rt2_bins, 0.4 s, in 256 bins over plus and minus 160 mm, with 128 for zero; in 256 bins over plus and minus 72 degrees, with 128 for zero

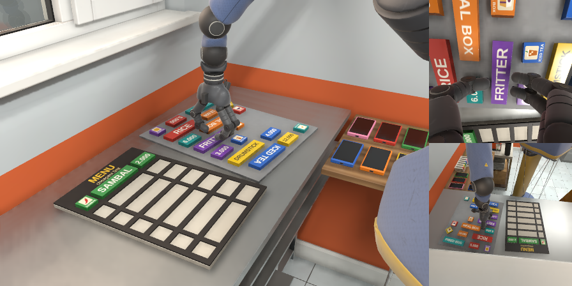R 152 -936 39, 1 0 -100, -58 82 -1, 38, tips 0 -31 158, 15 29 160, -15 30 161. Base. Camera 494 177 661, -26 -83 -49, -95 30 0

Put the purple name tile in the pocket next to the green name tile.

0 127 127 115 128 128 128 191 128 128 128 128 128 128 128 128 128 128 128 128
